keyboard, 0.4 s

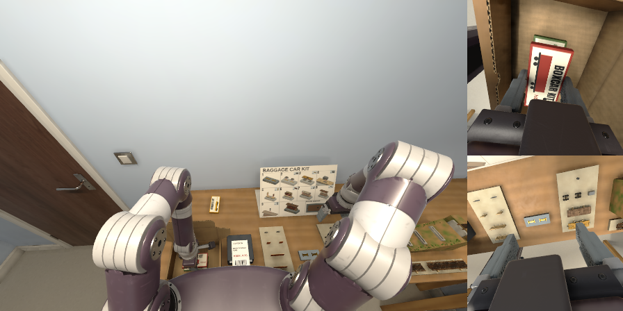R 410 662 321, 0 100 0, 100 0 6, 94. L -174 854 212, 0 100 0, -4 0 100, 54. Base. Camera 917, 0 69 72, 100 0 0

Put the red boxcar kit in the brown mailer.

L> a1 f31 z14
